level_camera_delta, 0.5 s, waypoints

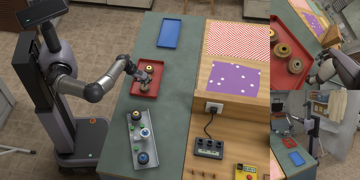R -48 1388 1083, 1 100 -1, 98 -2 -22, 21, tips 13 16 90, 14 63 92, 5 37 62, -8 34 55. Base. Camera 2381, -5 80 60, 100 7 0

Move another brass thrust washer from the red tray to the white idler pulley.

R520525588500497499499t500500500i499500499m500500499r500500499 B500500500
